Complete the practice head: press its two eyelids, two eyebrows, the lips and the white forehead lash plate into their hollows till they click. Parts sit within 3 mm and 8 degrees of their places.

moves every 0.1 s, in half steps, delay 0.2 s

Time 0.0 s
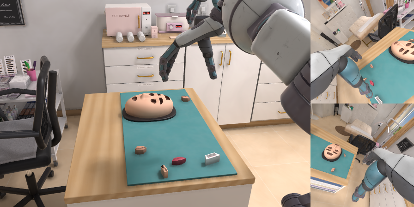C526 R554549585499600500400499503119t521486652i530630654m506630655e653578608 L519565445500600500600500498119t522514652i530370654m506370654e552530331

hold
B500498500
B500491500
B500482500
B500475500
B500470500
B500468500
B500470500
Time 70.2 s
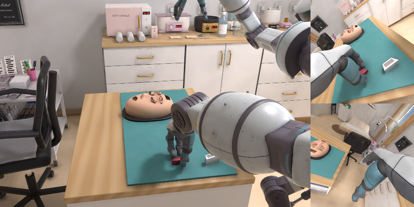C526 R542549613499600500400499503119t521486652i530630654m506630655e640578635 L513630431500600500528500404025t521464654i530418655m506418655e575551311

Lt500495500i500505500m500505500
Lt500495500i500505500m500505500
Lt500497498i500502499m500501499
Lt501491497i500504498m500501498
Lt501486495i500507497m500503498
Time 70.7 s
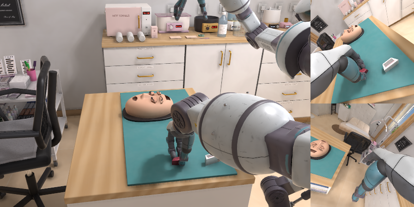C526 R542549613499600500400499503119t521486652i530630654m506630655e640578635 L513630431500600500528500404017t521460654i530423655m506423655e575551311

hold
hold
L493482516500494500500i499508498
L484466535500484500500t501490497i499507498
L470452567500470500500t501492498i499506499m500503499
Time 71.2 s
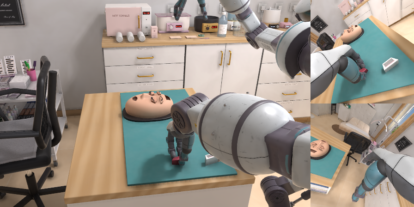C526 R542549613499600500400499503119t521486652i530630654m506630655e640578635 L513629432500600500529500404015t521458653i530423654m506422654e574551312

L458452590500458500500
L450454608498452501500i500506498e417460579
L447458615499448503500t501489497i500508498m500504499
L444464618501446502500t501488496i500508497
L444464621501444502500e411456622
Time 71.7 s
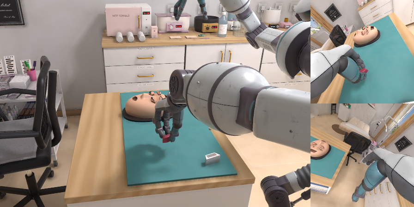C526 R542549613500600500400500503119t521486652i530630654m506630655e640578636 L502618454501600500560499420015t521458653i530423655m506423654e557541328

L443466624501442502500e413460637
L442466627499442503500t501488497e420458649
L441470625499442503500e428466658
L443474624499442503500e440466663
L446478617499444503500e451476666
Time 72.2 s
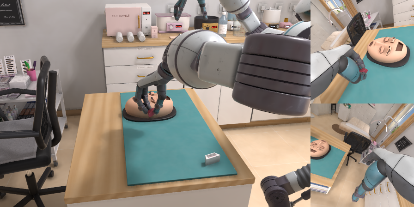C526 R542549613500600500400500503119t521486652i530630654m506630655e640578635 L488609485502600501591499459015t522458653i530423654m506423654e536531363

L449482611499448503500e462484661
L456486595499456503500e475490640
L464492577499464503500e484496616
L472498558499472503500e491500591
L479502543499478503500
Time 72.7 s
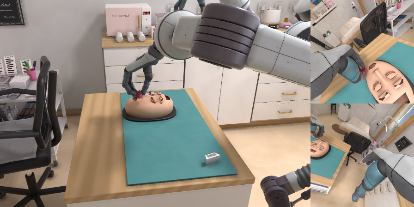C526 R542549613500600500400500503119t521486652i530630654m506630655e640578635 L476605511501600501600499500015t522458653i530423654m506423655e528527399

L487508529498486501500
L491510517500492500500t500490497i500507498
L495508507t500492498i500506499m500503499
hold
L500500500
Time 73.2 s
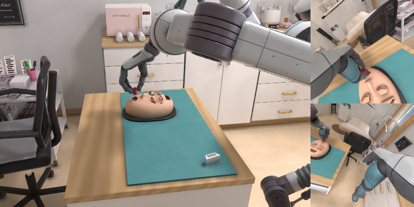C526 R542549613499600500400500503119t521486652i530630654m506630655e640578635 L472606518501600501599499512015t521458653i530422654m506423655e527529410

Lt500492498
hold
hold
L500502500
L500506500
L500510500498500501500
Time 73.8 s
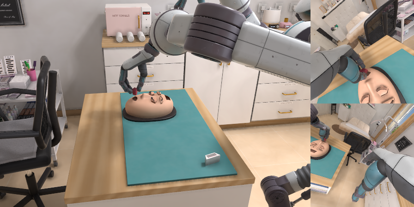C526 R542549613499600500400499503119t521486652i530630654m506630655e640578635 L472606518501600501599499511016t521459653i530423655m505423655e527529410

L501512502
L501514502
L500514500
L499512498
L500512500
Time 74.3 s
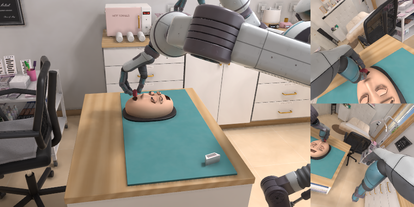C526 R542549613499600500400499503119t521486652i530630654m506630655e640578635 L472609518500600500599500511016t521459653i530423655m505423655e526530411

L500512500
L500512500e501498502
L500512500
L500512500
L500512500
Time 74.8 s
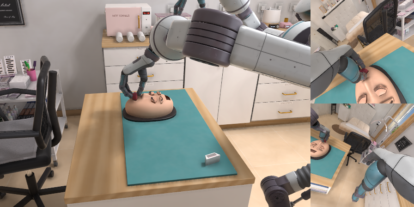C526 R541549613499600500400499503119t521486652i530630654m506630655e640578635 L472612518500600500599500511016t521459653i530423655m505423655e526531412

L500500500m501503498
Lt501491497i500506498
hold
hold
hold
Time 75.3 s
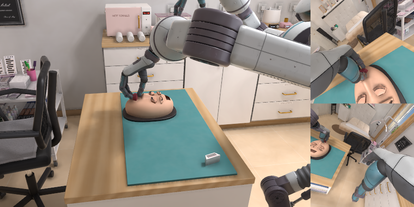C526 R541549613499600500400499503119t521486652i530630654m506630655e640578635 L472613518500600500599500511016t521459653i530423655m506423654e526532412

hold
L499500498t500493498i499505498m500503499
Lt500497500i500502500m500501500
Lt500501500i500499500m500499500
hold
Li500499500m500499500
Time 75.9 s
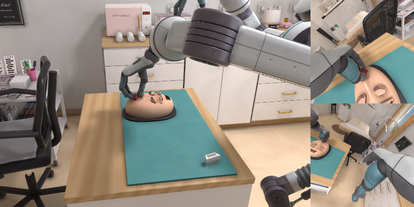C526 R542549613499600500400499503119t521486652i530630654m506630655e640578635 L472613518500600500599500511017t521459653i530422655m506422654e526532412

Lt500501500i500499500m500499500
Lt500503500i500497500m500497500
Lt500504500i500496500m500496500
Lt500504500i500497500m500498500
Lt500504500i500499500
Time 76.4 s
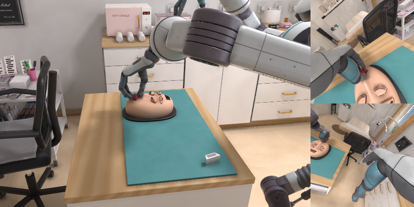C526 R542549613499600500400499503119t521486652i530630654m506630655e640578635 L472613518500600500599500511022t521462653i530420655m506420654e526532412

Lt500504500m500501500
hold
L500496500
L500488500t500504501
L500480500
L503476501500498500500
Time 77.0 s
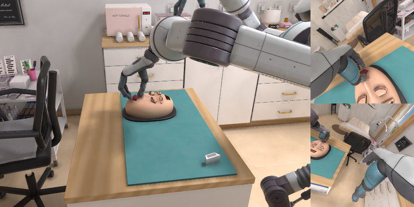C526 R541549613499600500400499503119t521486652i530630654m506630655e640578635 L472612518500600500599500511026t521464652i530418655m506419654e526531411

L507478500500494500500
L511484503500494500500m500499500
L514492504500496500500
L508496502
L503498501500498500500
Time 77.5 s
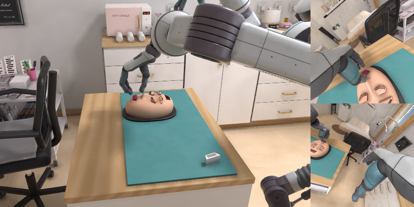C526 R542549613499600500400499503119t521486652i530630654m506630655e640578635 L474607519500600500599500515028t521467653i530418655m506418654e527529412

hold
hold
L500502500t501498500i500501500m500501500
L501504502498502501500t501495500i500505500m500504500
L501506502
L500506500t500496500i500505500m500504500
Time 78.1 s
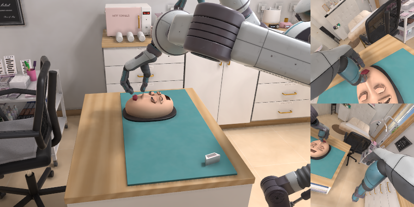C526 R542549613499600500400499503119t521486652i530630654m506630655e640578635 L475607519500600500599500515027t521466653i530418655m506418654e527529412

L500506500t500496500i500505500m500504500e502494503
L500506500t500496500i500505500m500504500e502496499
L500504500t500496500i500505500m500504500
L500506500t500496500i500506500m500504500
L500506500t500496500i500505500m500504500
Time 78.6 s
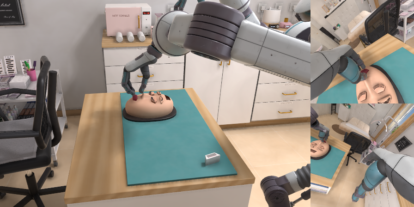C526 R542549613499600500400499503119t521486652i530630654m506630655e640578635 L475609519500600500599500515013t522459653i530427655m506425654e527529413

L500508500t500496500i500506500m500504500
L500512500t499496500i500505500m500505500
L500516500t499496500m500505500
L500518500t500496500m500505500
L502522499m500501500
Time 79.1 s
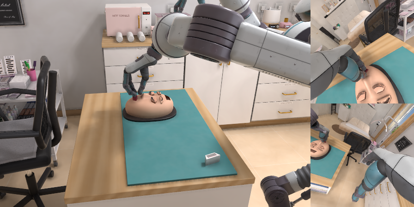C526 R542549613499600500400499503119t521486652i530630654m506630655e640578635 L474611519499600500599501515000t521453653i530434655m506431654e526530413

L503528501t501496499i500503499m500501500
L503532501i500502499
L503532501
hold
hold
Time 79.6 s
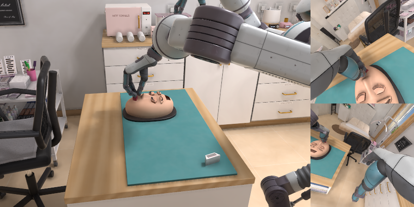C526 R542548613499600500400499503119t521486652i530630654m506630655e640578635 L474611519498600500599502515000t521451653i530437654m506434654e526531413

L509500492499510498500t500499499i500499500m500498501e503490482
L513472483500524500500t500506500i500491501m500492501e509474455
L523458468500544500500t500514500i500484500m500486500e511474417
L531458458500560500500t500516500i500481500m500485500e513484395
L538476450499570498500t500512500i500487500e515498382
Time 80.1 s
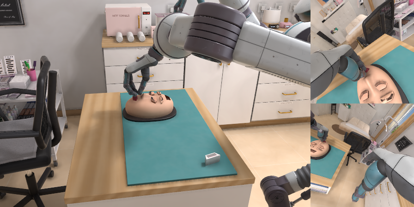C526 R541549614500600499400500503119t521486652i530630654m506630655e640578635 L476607516497600500600503499008t521456653i530429655m506427654e527527405

L538486450499572498500
L538492450499572498500
L538496450501572497500e521526393
L538498450500572496500
L538498450500574496500
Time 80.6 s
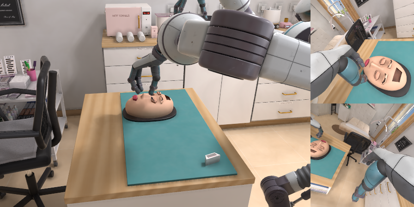C526 R541549613499600499400499503119t521486652i530630654m506630655e640578635 L486603504497600499581502441031t521468653i530416655m506417654e532529376

L538500450501574497500
L536502451501572497500e514554434
L536504451501572497500e511558447
L537504453498574497500e507562457
L539506452498574497500e502568468
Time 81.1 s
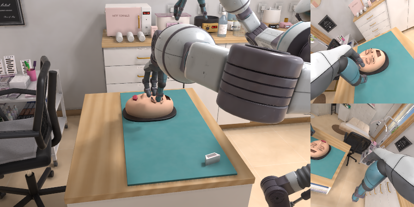C526 R542549613499600500400499503119t521486652i530630654m506630655e640578635 L496603491497600500530501405031t521468653i530416655m506417654e536541358

L539506452498572497500e499562482
L538510450498572497500e499554487
L537508453498574497500e497546495
L537508453498574497500e493540504
L539510452498574497500e492534510
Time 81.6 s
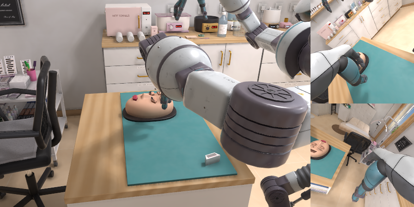C526 R542549613499600500400499503119t521486652i530630654m506630655e640578635 L505605479497600500467499406031t521468653i530416655m506417654e536555352

L539510452498572497500e491528512
L539510452496572498500e490518518
L539512452496574498500e490514518
L537510453496574498500e489510520
L539512452496574498500e489510520
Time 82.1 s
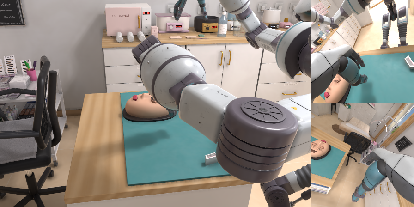C526 R542549613499600500400499503119t521486652i530630654m506630655e640578635 L515608466498600501418499443031t521468653i530416655m506417654e535562354

L539514452496574498500e491508517
L539514452496574498500e491506517
L537514453497572499500e494498513
L539516452497572499500e499468505
L539514452497574499500e503428505
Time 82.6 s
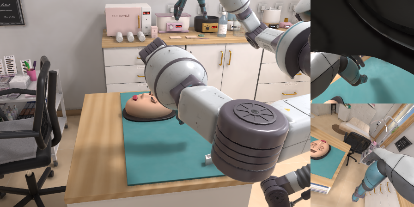C526 R542549613499600500400499503119t521486652i530630654m506630655e640578635 L525611454499600501400499504031t521468653i530416655m506417654e534564356

L539516452496574500500e506410506
L539516452496572500500e509402507
L539520452497572499500e514404508
L537518453497570499500e518402508
L533520457497560499500e514440501
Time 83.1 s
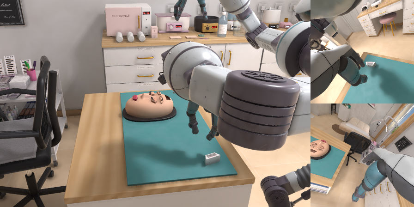C526 R542549613500600500400500503119t521486652i530630654m506630655e640578635 L535616442499600501422499562031t521468653i530416655m506417654e536543356

L527518463497550499500e509480495
L521518472499538498500e504506491
L514518480499530498500e501506495
L509518488499520498500
L508514493498510501500
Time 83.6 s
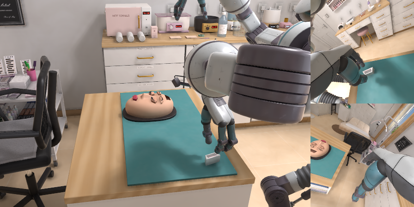C526 R542549613499600500400499503119t521486652i530630654m506630655e640578635 L541621434500600500454500589031t521468653i530416655m506417654e538537355

L503506498498504501500
hold
hold
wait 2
L491504496e502494496
L483508494502500499500e505482501
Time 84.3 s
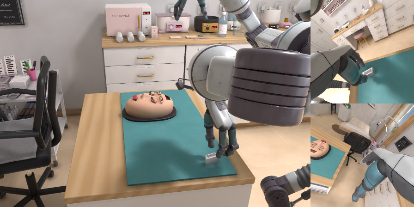C526 R542549613499600500400499503119t521486652i530630654m506630655e640578635 L542622433500600499459500591031t521468653i530416655m506417654e538538355

L480512493e505480501
L484516496e502486503
L489518497e499496505
L493518500
L497514499
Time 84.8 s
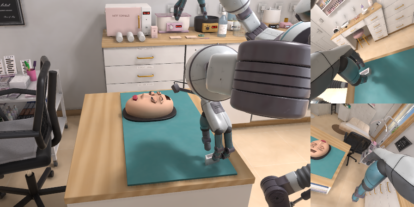C526 R542549613499600500400499503119t521486652i530630654m506630655e640578635 L538625431500600500459500591031t521468653i530416655m506417654e539535356

L499508498
hold
hold
hold
L500502500t500496500i500504500m500503500
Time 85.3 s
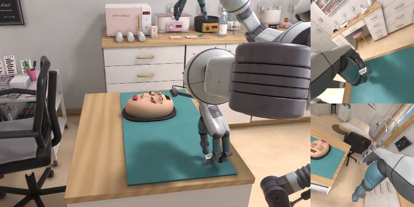C526 R542549613499600500400499503119t521486652i530630654m506630655e640578635 L538628431500600500459500591031t521468653i530416655m506417654e538536356

Lt500495500i500506500m500505500
L500502500t500495500
Lt500496500i500506500m500505500
Lt500497500i500506500m500505500
Lt500497500i500506500m500505500
Lt500501500i500501500m500505500
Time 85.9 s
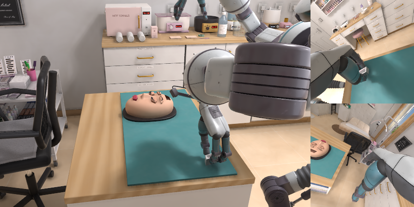C526 R542549613499600500400499503119t521486652i530630654m506630655e640578635 L538628431500600500459500591019t521462653i530423655m506423654e538536356

Lt500496499i500504499m500501500
Lt501486496i499509497m500503498
Lt502477493i499514495m500504497
Lt502477492i499515494m500506496
Lt503477493i500516494m500508497
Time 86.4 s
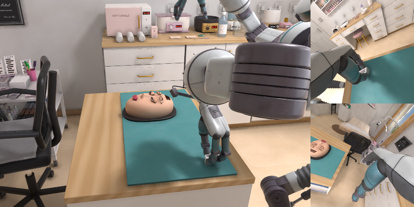C526 R542549613499600500400499503119t521486652i530630654m506630655e640578635 L538628431500600500459500591015t521461653i530427655m506425654e538536356

Lt503478493
hold
L499498503500496500500
L497488511500486500500
L493478520500472500500
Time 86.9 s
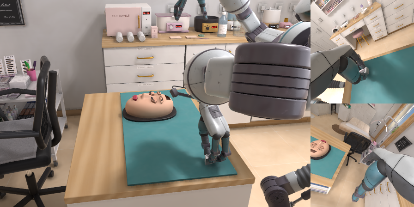C526 R542549613499600500400499503119t521486652i530630654m506630655e640578635 L538628431500600500459500591013t521460653i531427655m506426654e538536356

L489470532500454500500e496488514
L484470544500440500500e494490517
L483474550500430500500e494492517
L482478552500428500500e495494512
L482478552502428499500e499496505
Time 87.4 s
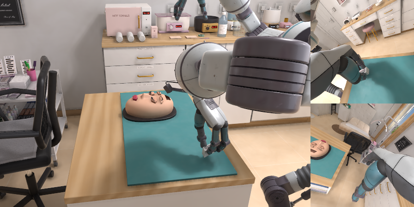C526 R542549613499600500400499503119t521486652i530630654m506630655e640578635 L535622439500600500429500571013t521460653i531427655m506426654e537534360

L482480552502428499500e500500500
L483482550502428499500e502500496
L483484550503428501500e507494491
L484484551503428501500e510492485
L484484551503428501500
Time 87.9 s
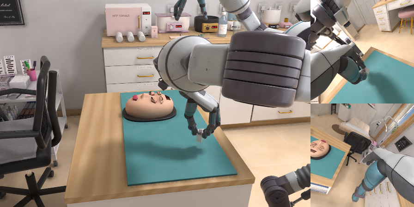C526 R542549613499600500400499503119t521486652i530630654m506630655e640578635 L531617452500600499401500515013t521460653i531427655m506426654e537532361

L481484551503428501500e508522470
L483486550503428501500
L483488550502426499500
L484486551503426501500
L484486551503428501500e512504477
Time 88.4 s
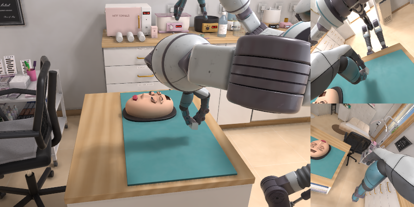C526 R541549613499600500400499503119t521486652i530630654m506630655e640578635 L526613465500600499411499454013t521460653i531427655m506426654e539534356

L484486551503428501500e513490483
L483488550503428501500
L483488550504428502500e516466495
L485488550502430503500e514460504
L484488549502430503500e513454514
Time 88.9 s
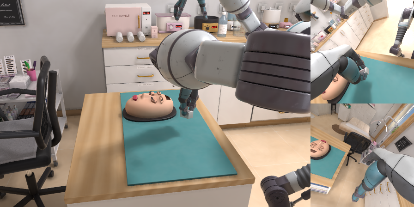C526 R541549613499600500400499503119t521486652i530630654m506630655e640578635 L522609478501600499456499410013t521460653i531427655m506426654e542529354

L484488549504432502500e518424531
L486492548504434502500e528386560
L488490542501442502500e537364583
L491492536501452502500e541372590
L493494527501460502500e542392587
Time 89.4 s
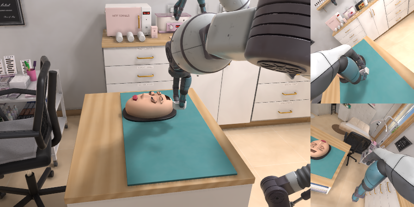C526 R541549613500600500400500503119t521486652i530630654m506630655e640578635 L518607490500600500515500401013t521460653i531427655m506426654e547507365

L491496524501462502500e529428569
L491496524499460503500e512462551
L491496528499458503500e500484539
L489494532501458502500e489500532
L487494538501450502500e471526526
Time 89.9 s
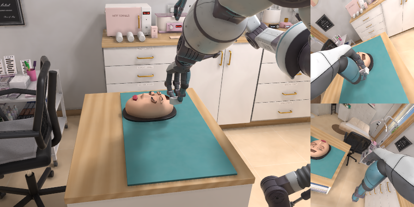C526 R542549613499600500400499503119t521486652i530630654m506630655e640578635 L515605498500600500549500413013t521460653i531427655m506426654e552491381

L485492546499440503500e454548532
L484494551499430503500e443564545
L482494552501428502500e440570560
L485496553501428502500e440574572
L485496553499430503500e442580583
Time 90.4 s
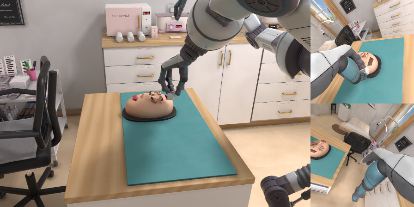C526 R542549613499600500400499503119t521486652i530630654m506630655e640578635 L512603508500600500585500448013t521460653i531427655m506426654e541503391

L486498548498436501500e449582583
L488500542498444501500e461570581
L489504532498454501500
L494506525498464501500
L497506518498474501500
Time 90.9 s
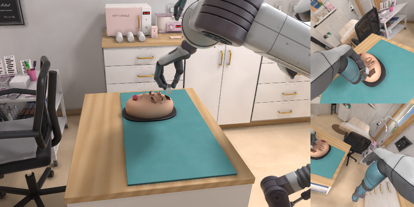C526 R541549613500600500400500503119t521486652i530630654m506630655e640578635 L508603520499600501600501501013t521460653i531427655m506426654e530520410

L498508513498484501500
L499508505500492500500
hold
hold
L500498500498500501500
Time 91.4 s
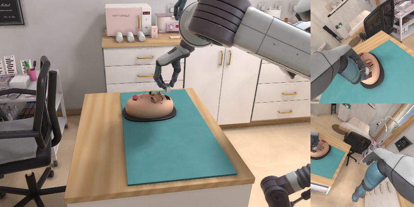C526 R542549613499600500400499503119t521486652i530630654m506630655e640578635 L507604524499600500598501518013t521460653i531427655m506426654e530521417

hold
hold
L500502500
hold
hold
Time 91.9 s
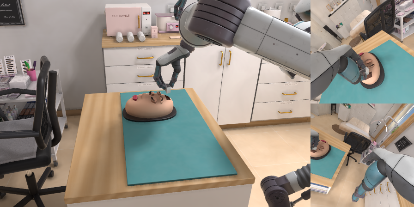C526 R542549613499600500400499503119t521486652i530630654m506630655e640578635 L507604524499600500598501518013t521460653i531427655m506426654e530521417

L500502500
L502508499
L502512499
L502512499500502500500
L501510502
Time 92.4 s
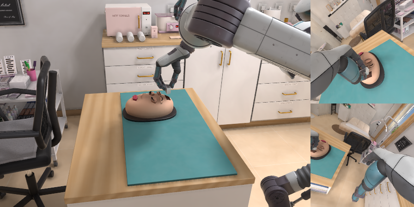C526 R542549613499600500400499503119t521486652i530630654m506630655e640578635 L507606523499600500598501518013t521460653i531427655m506426654e530522417

L500512500t504478493i498516494m501508496
L500512500
L500512500
L500512500
L500514500
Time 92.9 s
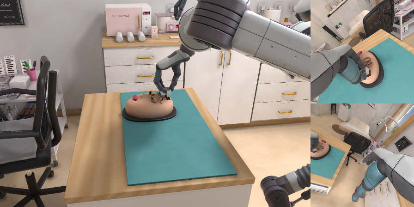C526 R542549613499600500400499503119t521486652i530630654m506630655e640578635 L507609524499600500598501518013t522460653i529427655m506426654e529523418

L500512500e500500504
L500512500
L500512500
L500514500
L500512500
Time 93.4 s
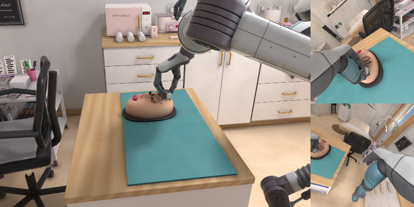C526 R542549613499600500400499503119t521486652i530630654m506630655e640578635 L507612524499600500598501518013t522460653i529427655m506426654e529524418

L499514498
L499518498m500506498
L499500498
hold
hold
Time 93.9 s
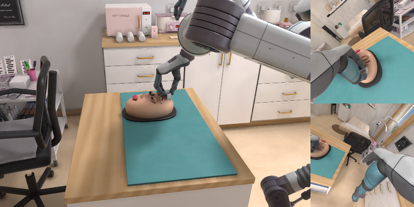C526 R542549613499600500400499503119t521486652i530630654m506630655e640578635 L507613524499600499598501517013t522461653i529427655m506427653e528525419

hold
Lt502477492
hold
L500500500
hold
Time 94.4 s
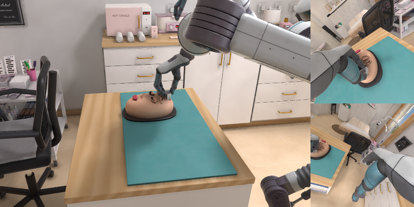C526 R542549613499600500400499503119t521486652i530630654m506630655e640578635 L507613524499600499598501517013t521461653i529427655m506426654e528525419

hold
hold
Lt502479493i500514495m500506498
Lt501491498i500506498m500503499
Lt500501500i500499500m501500500
Lm500499500
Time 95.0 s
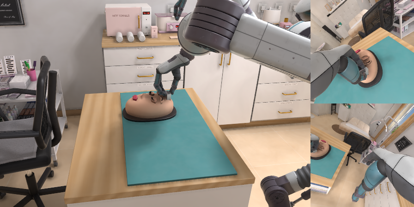C526 R542549613499600500400499503119t521486652i530630654m506630655e640578635 L507613524499600500598501518014t521461653i529427655m506426654e528525419

hold
Lt500500499i500499500m500499500
Lt500501500i500498500m500498500
Lt500505500i500494500m500494500
Li500493499
